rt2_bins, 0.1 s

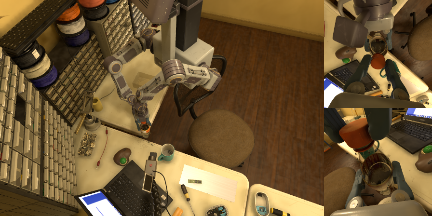R 354 35 123, 30 88 -37, 95 -33 0, 56. L 356 40 210, 1 0 -100, -77 64 -1, 29. Base. Camera 683 548 1282, -36 -39 -85, -70 71 -2

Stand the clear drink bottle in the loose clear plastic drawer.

0 128 128 128 127 128 128 84 128 128 128 128 128 128 251 128 128 128
